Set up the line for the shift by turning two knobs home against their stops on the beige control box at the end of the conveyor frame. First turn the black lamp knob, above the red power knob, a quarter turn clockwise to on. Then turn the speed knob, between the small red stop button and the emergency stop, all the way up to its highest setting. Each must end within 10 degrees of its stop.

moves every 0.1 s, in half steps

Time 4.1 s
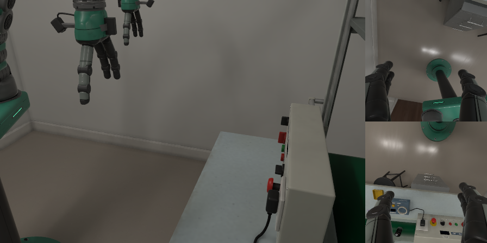C526 R461553405500600500515500599126t500425646i512574647m488574647e399471407 L459555535500600500485500401126t500575645i512426647m488426647e398471533

hold
R511506507499500496500t500506500i500494500m500494500
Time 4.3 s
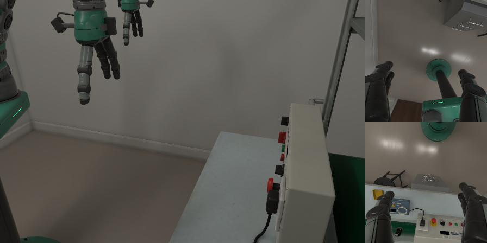C526 R461553405500600500515500599126t500425646i512574647m488574647e399471407 L460554535500600500485500401126t500575645i512426647m488426647e398471533

R526514519499500492500t500512500i500489500m500489500
R543524534499500485500i500489500m500489500
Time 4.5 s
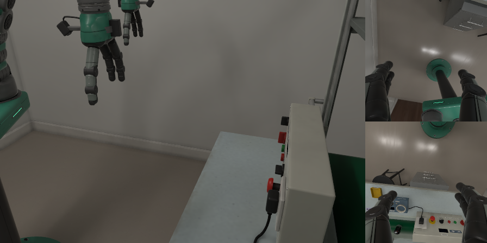C526 R465555407504600500515500599115t500433646i512565647m488565647e400472408 L460555535500600500485500401126t500575645i512426647m488426647e398471533

R561536547499498479500t500510499i500490499m500490499
R570542554498498475500t500507500i500489500m500489500
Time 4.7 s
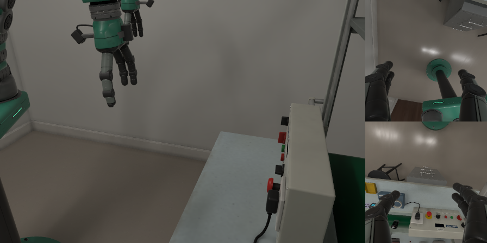C526 R472559413511599499514500599104t500439646i512560647m488560647e402474411 L460555535500600500485500401126t500575645i512426647m488426647e398471533

R572542555499496473500t500506500i500489500m500489500
R574540555503496472500t500505500i500488500m500488500
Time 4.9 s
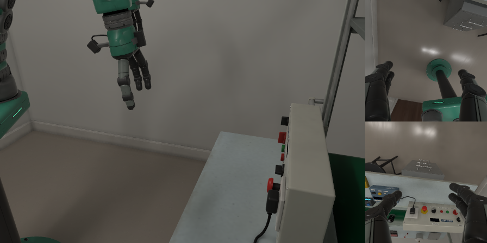C526 R480564419521598499512499599093t500442646i512553647m488553647e405476415 L460555535500600500485500401126t500575645i512426647m488426647e398471533

R574542555505494471500t500506500i500489500m500489500
R575544557505494471500t500507500i500489500m500489500
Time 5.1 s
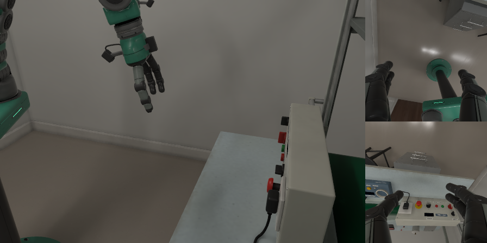C526 R489568425530595501510496599083t500446646i512546647m488546647e408479417 L460555535500600500485500401126t500575645i512426647m488426647e398471533

R574542555505494471500t500508500i500488500m500488500
R576542554505494471500t500509500i500488500m500488500
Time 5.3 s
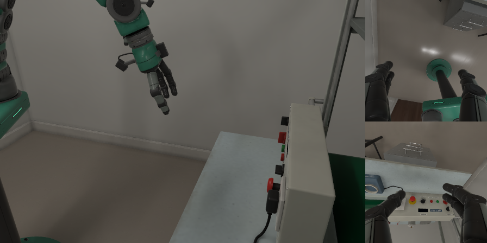C526 R497573431539592503508494599072t500450646i512539647m488539647e411482420 L460555535500600500485500401126t500575645i512426647m488426647e398471533

R575542552507496470500t500509500i500488500m500488500
R573542553509496470500t500509500i500495500m500495500
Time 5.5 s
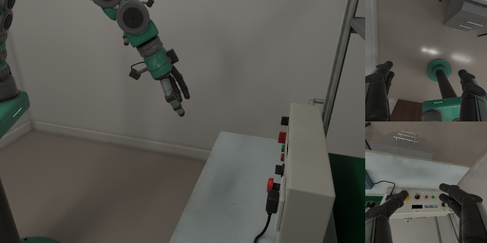C526 R506577436548588505506491599060t500456646i512533647m488533647e415487423 L460555535500600500485500401126t500575645i512426647m488426647e398471533

R573542553508496468500t500509500i500495500m500495500
R576544554506498468500t500511500i500496500m500496500
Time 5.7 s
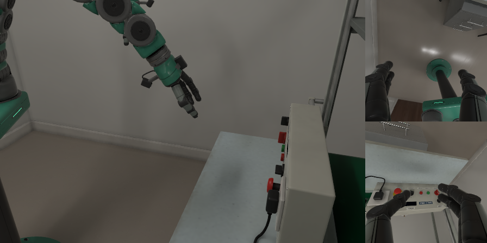C526 R514582442557582508504488599053t500461646i512531647m488531647e419491426 L460555535500600500485500401126t500575645i512426647m488426647e398471533

R578544554505500466500t500508500i500499500m500499500
R573538547505502466500t500508498i500492498m500492498
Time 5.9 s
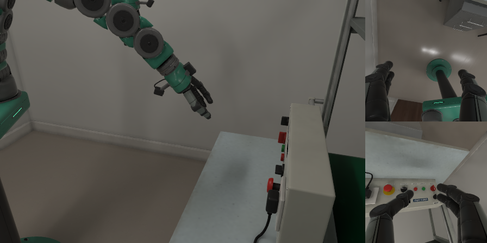C526 R522586448565575509503486599046t500467646i512530647m488530647e424497431 L460555535500600500485500401126t500575645i512426647m488426647e398471533

R564534539502504470500t500502500i500499500m500499500
R557532535501504472500t500504499i500497499m500497499
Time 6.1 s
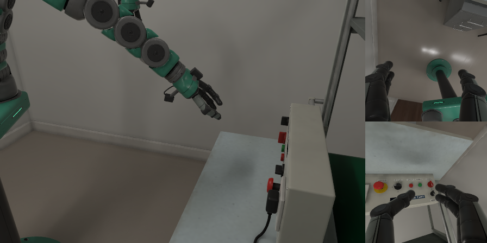C526 R529589452572568508503485599040t500469645i512527646m488527646e428502437 L460555535500600500485500401126t500575645i512426647m488426647e398471533

R547526530500504477500t500511498i500493499m500493499
R538524523500504481500t500501500i500501500m500501500
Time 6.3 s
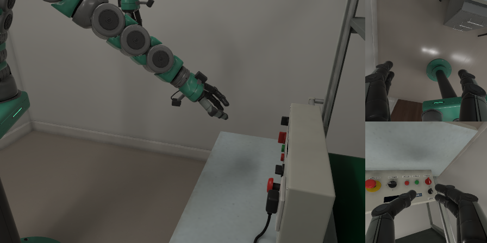C526 R535591455578563507503485599032t500474644i512524646m488524646e431507444 L460555535500600500485500401126t500575645i512426647m488426647e398471533

R532522521500506481500t500499501
R531520517498506482500
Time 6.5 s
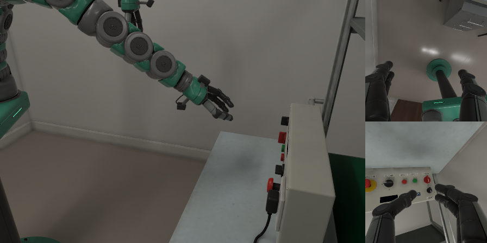C526 R538594457581558505505485599037t500472645i512526646m488526646e432512451 L460555535500600500485500401126t500575645i512426647m488426647e398471533

R530510513499506484500e498556549
R524504509497506486500e493548534
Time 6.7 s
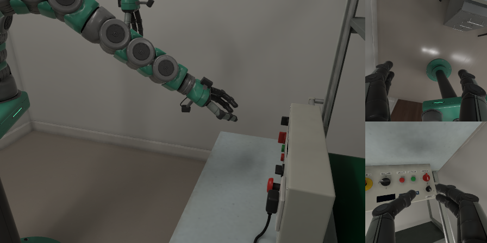C526 R542594459584554503506486599039t500471646i512527646m488527646e432518457 L460555535500600500485500401126t500575645i512426647m488426647e398471533

R514510510499504490500e490548527
R511516513499502492500e495540516
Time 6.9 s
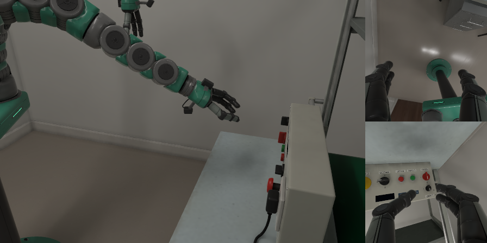C526 R543596460586551501507486599039t500471646i512527646m488527646e431523460 L460555535500600500485500401126t500575645i512426647m488426647e398471533

R513510514499502490500e506524511
R515508507499504490500
